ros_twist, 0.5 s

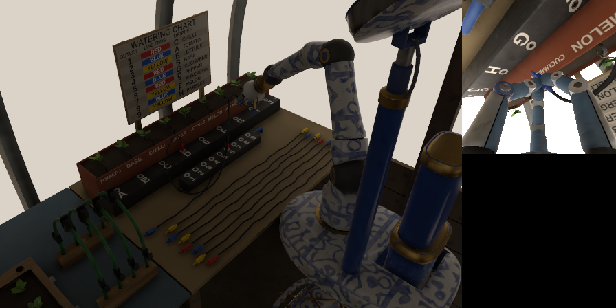R 665 -210 152, 67 -8 -74, 72 32 62, 2, tips 0 -3 143, 12 5 145, -9 4 146. Base. Camera -322 887 1037, 55 -57 -62, -73 -68 -1

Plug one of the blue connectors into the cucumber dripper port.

twist: {linear: {x: 0.034, y: 0.001, z: -0.089}, angular: {x: 0.50, y: -0.20, z: -0.30}}
gripper: {position: 0.003}
thumb: {thumb_x: 0.000, thumb_y: 0.000, thumb_z: 0.000}
index: {index_x: 0.000, index_y: 0.000, index_z: 0.000}
middle: {middle_x: 0.000, middle_y: 0.000, middle_z: 0.000}
cmd_vel: {linear: {x: 0.000, y: 0.000}, angular: {z: 0.000}}
